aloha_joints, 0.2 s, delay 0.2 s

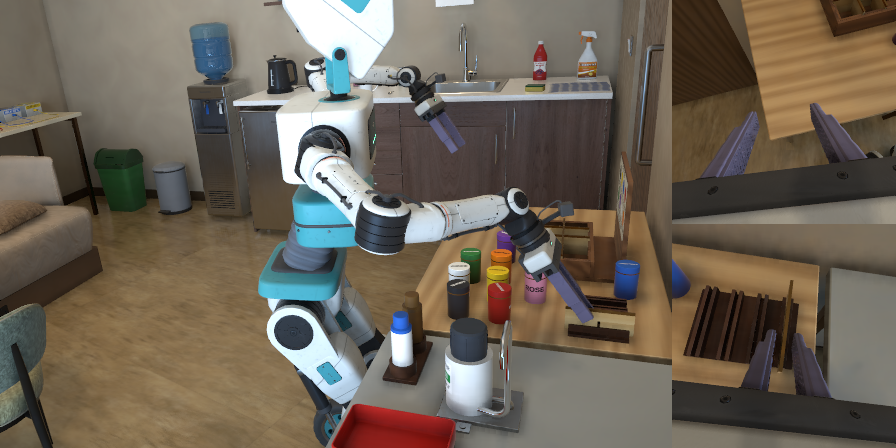R joints 71 64 -83 107 -133 66 67, 569 -362 850, 56 -15 -81, -25 -97 0, 23. L joints 56 120 -50 132 -70 51 -3, 371 395 1010, 54 -20 -82, -34 -94 0, 70. Torso joints 324. Base. Camera 262 -1449 1459, -14 93 -35, 99 12 -8
[0.973, 2.093, -0.879, 2.307, -1.219, 0.882, -0.060, 0.55, 1.240, 1.124, -1.447, 1.873, -2.328, 1.153, 1.166, 0.18, 0.324, 0.000, 0.000, 0.000]

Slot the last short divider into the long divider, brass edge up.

[0.973, 2.093, -0.879, 2.307, -1.219, 0.882, -0.060, 0.55, 1.240, 1.124, -1.447, 1.873, -2.327, 1.152, 1.165, 0.00, 0.324, 0.000, 0.000, 0.000]
